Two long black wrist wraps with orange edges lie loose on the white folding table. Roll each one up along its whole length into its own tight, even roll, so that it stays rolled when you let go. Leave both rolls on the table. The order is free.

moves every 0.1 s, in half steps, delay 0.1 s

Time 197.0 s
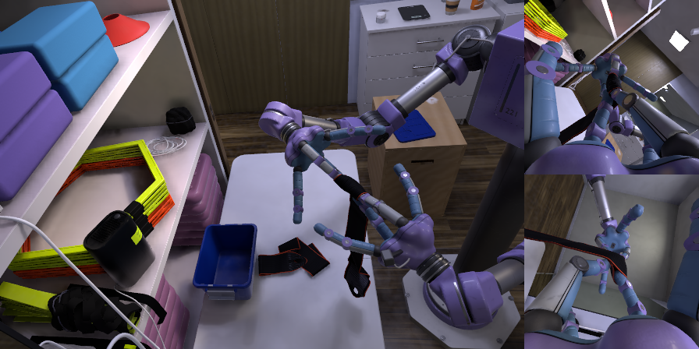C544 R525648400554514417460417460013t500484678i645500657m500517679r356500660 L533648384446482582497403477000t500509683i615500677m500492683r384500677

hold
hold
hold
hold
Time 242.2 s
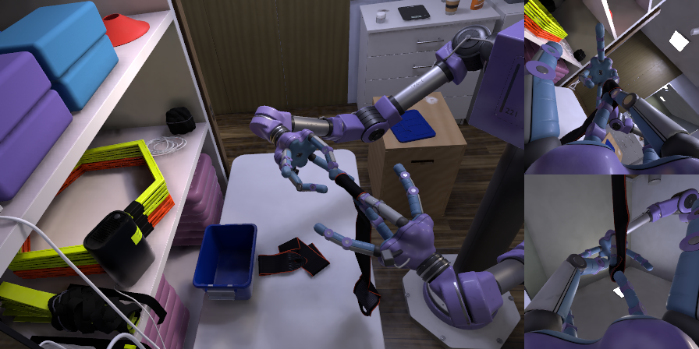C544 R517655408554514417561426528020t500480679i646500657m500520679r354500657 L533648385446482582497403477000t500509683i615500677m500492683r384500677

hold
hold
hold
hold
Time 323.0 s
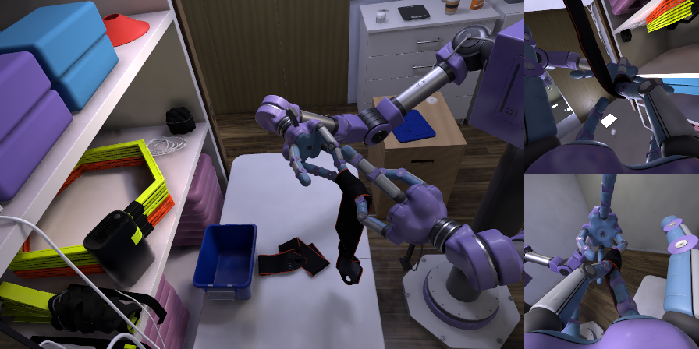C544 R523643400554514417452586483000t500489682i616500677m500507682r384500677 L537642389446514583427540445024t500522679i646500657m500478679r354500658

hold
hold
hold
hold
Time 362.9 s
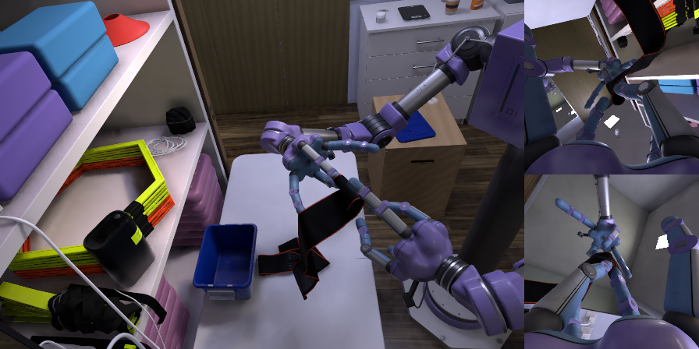C544 R523647400554489416472404495000t500489682i616500677m501507682r385500677 L536652375445514583424533444021t500520679i646500658m500480679r354500658

hold
hold
hold
hold
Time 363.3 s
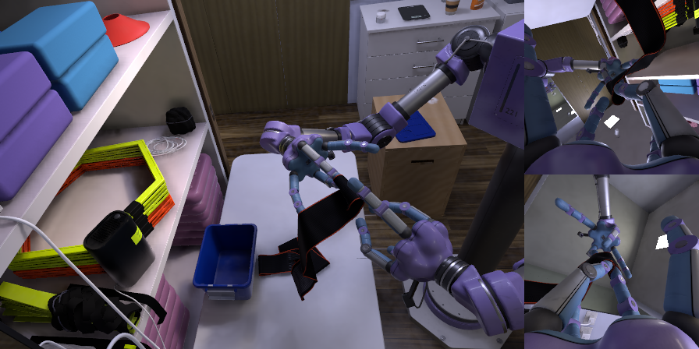C544 R523647400554489416472404495000t500489682i616500677m501507682r385500677 L536652375445514583424533444021t500520679i646500658m500480679r354500658

hold
hold
hold
hold
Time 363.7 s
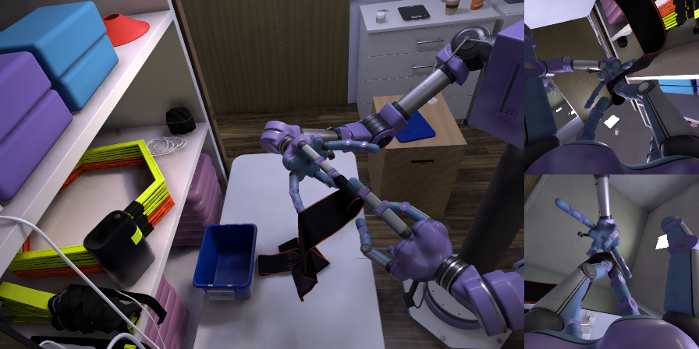C544 R523647400554489416472404495000t500489682i616500677m501507682r385500677 L536652375445514583424533444021t500520679i646500658m500480679r354500658

hold
hold
hold
hold
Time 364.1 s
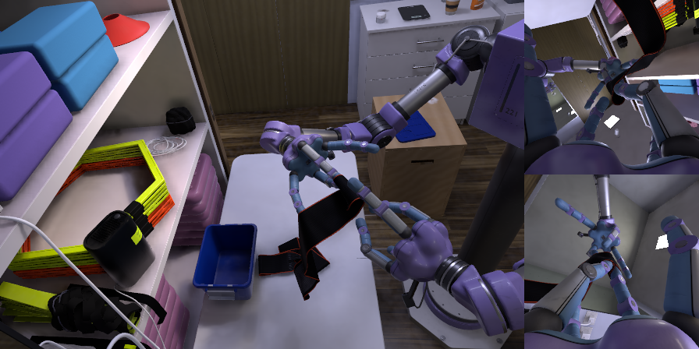C544 R523647400554489416472404495000t500489682i616500677m501507682r385500677 L536652375445514583424533444021t500520679i646500658m500480679r354500658

hold
hold
hold
hold
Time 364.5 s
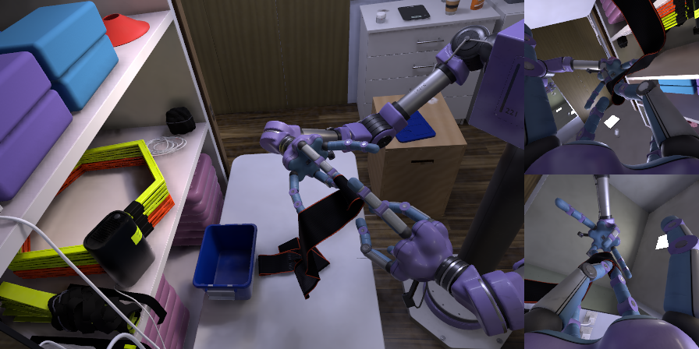C544 R523647400554489416472404495000t500489682i616500677m501507682r385500677 L536652375445514583424533444021t500520679i646500658m500480679r354500658

hold
hold
hold
hold
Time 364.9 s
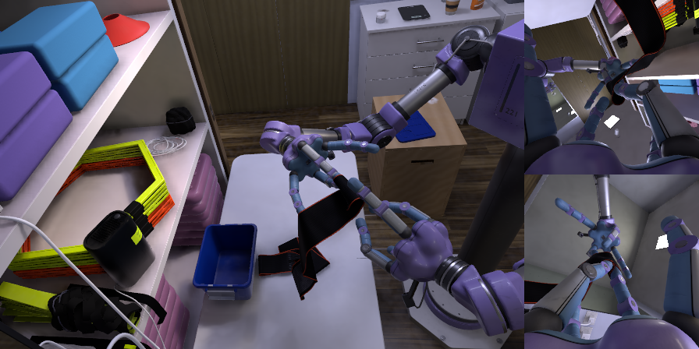C544 R523647400554489416472404495000t500489682i616500677m501507682r385500677 L536652375445514583424533444021t500520679i646500658m500480679r354500658

hold
hold
hold
hold
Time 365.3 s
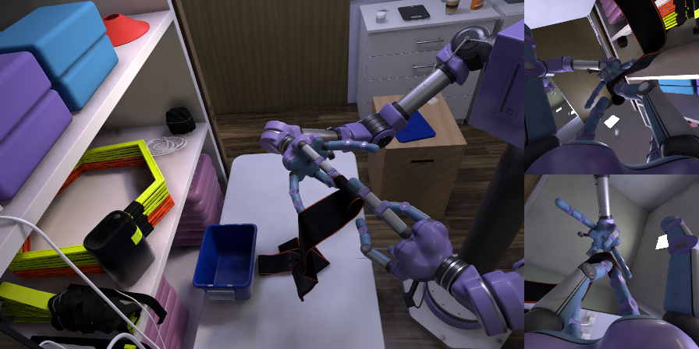C544 R523647400554489416472404495000t500489682i616500677m501507682r385500677 L536652375445514583424533444021t500520679i646500658m500480679r354500658

hold
hold
hold
hold
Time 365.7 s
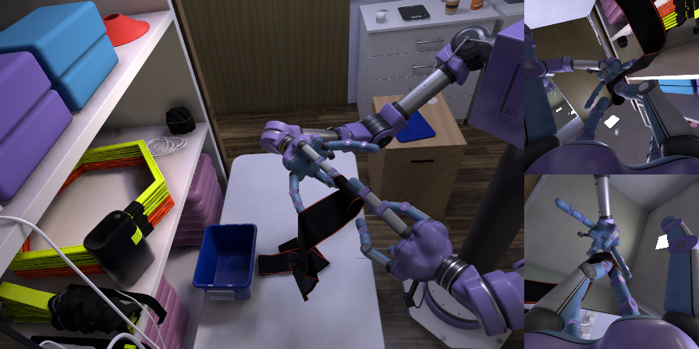C544 R523647400554489416472404495000t500489682i616500677m501507682r385500677 L536652375445514583424533444021t500520679i646500658m500480679r354500658

hold
hold
hold
hold
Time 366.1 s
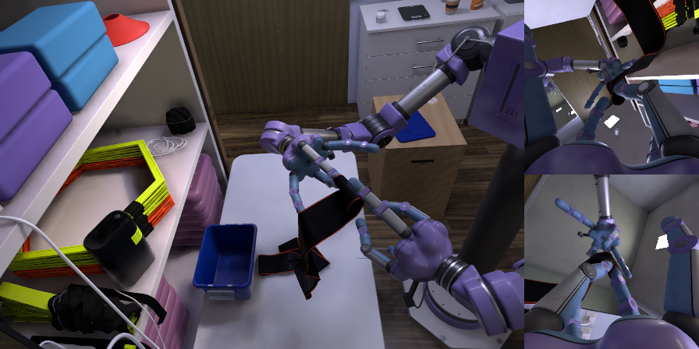C544 R523647400554489416472404495000t500489682i616500677m501507682r385500677 L536652375445514583424533444021t500520679i646500658m500480679r354500658

hold
hold
hold
hold
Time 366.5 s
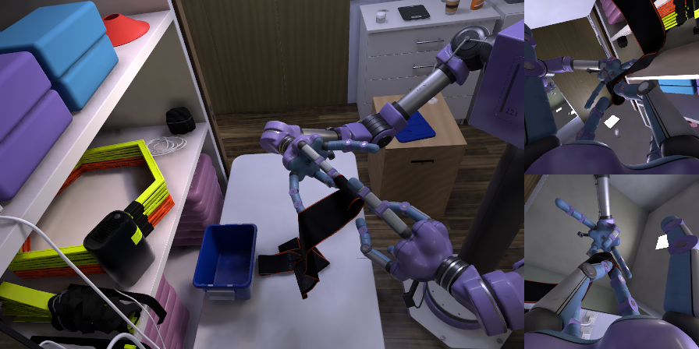C544 R523647400554489416472404495000t500489682i616500677m501507682r385500677 L536652375445514583424533444021t500520679i646500658m500480679r354500658

hold
hold
hold
hold
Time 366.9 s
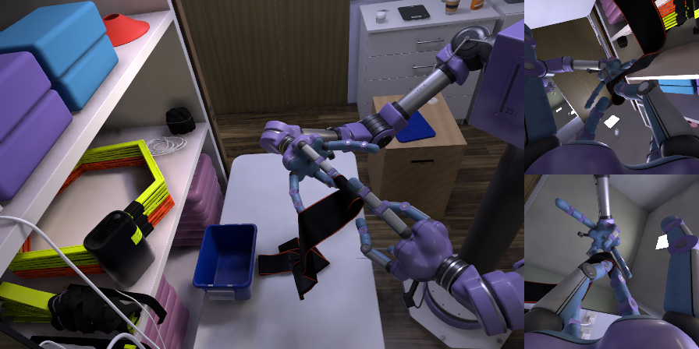C544 R523647400554489416472404495000t500489682i616500677m501507682r385500677 L536652375445514583424533444021t500520679i646500658m500480679r354500658

hold
hold
hold
hold
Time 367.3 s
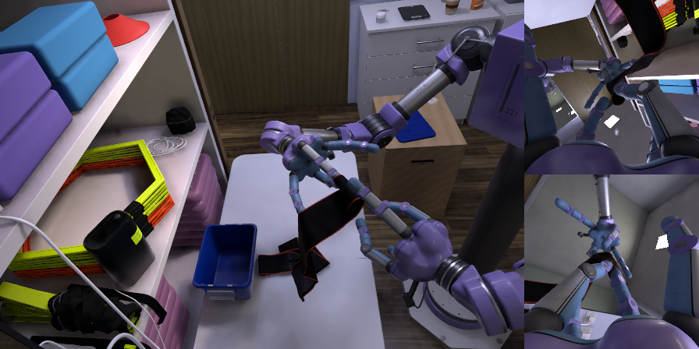C544 R523647400554489416472404495000t500489682i616500677m501507682r385500677 L536652375445514583424533444021t500520679i646500658m500480679r354500658

hold
hold
hold
hold
